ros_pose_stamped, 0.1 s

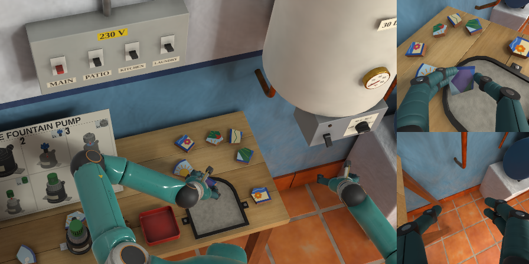R 603 -299 74, 66 10 -74, 17 -99 2, 80, tips 0 -49 146, 12 48 147, -12 48 147. L 484 107 60, 65 -19 -74, -41 -90 -13, 36, tips 0 28 145, 12 -18 144, -12 -32 147. Base. Camera -474 58 1811, 55 6 -84, 21 -97 7
right_pose: {position: {x: 0.6025, y: -0.2988, z: 0.0743}, orientation: {x: -0.930, y: -0.081, z: -0.357, w: 0.022}}
right_gripper: {position: 0.0799}
right_thumb: {thumb_x: 0.0000, thumb_y: -0.0490, thumb_z: 0.1455}
right_index: {index_x: 0.0115, index_y: 0.0481, index_z: 0.1468}
right_middle: {middle_x: -0.0115, middle_y: 0.0478, middle_z: 0.1470}
left_pose: {position: {x: 0.4841, y: 0.1073, z: 0.0601}, orientation: {x: 0.907, y: -0.220, z: 0.359, w: 0.015}}
left_gripper: {position: 0.0359}
left_thumb: {thumb_x: 0.0000, thumb_y: 0.0279, thumb_z: 0.1452}
left_index: {index_x: 0.0115, index_y: -0.0179, index_z: 0.1439}
left_middle: {middle_x: -0.0115, middle_y: -0.0323, middle_z: 0.1471}
base: {forward: 0.0000, left: 0.0000, turn_left: 0.000}

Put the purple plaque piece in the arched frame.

right_pose: {position: {x: 0.6025, y: -0.2987, z: 0.0742}, orientation: {x: -0.931, y: -0.081, z: -0.356, w: 0.022}}
right_gripper: {position: 0.0804}
right_thumb: {thumb_x: 0.0000, thumb_y: -0.0492, thumb_z: 0.1455}
right_index: {index_x: 0.0115, index_y: 0.0485, index_z: 0.1468}
right_middle: {middle_x: -0.0115, middle_y: 0.0481, middle_z: 0.1470}
left_pose: {position: {x: 0.4714, y: 0.0706, z: 0.0592}, orientation: {x: 0.869, y: -0.338, z: 0.354, w: 0.068}}
left_gripper: {position: 0.0212}
left_thumb: {thumb_x: 0.0000, thumb_y: 0.0164, thumb_z: 0.1422}
left_index: {index_x: 0.0115, index_y: -0.0186, index_z: 0.1446}
left_middle: {middle_x: -0.0115, middle_y: -0.0151, middle_z: 0.1431}
base: {forward: 0.0001, left: 0.0002, turn_left: 0.000}
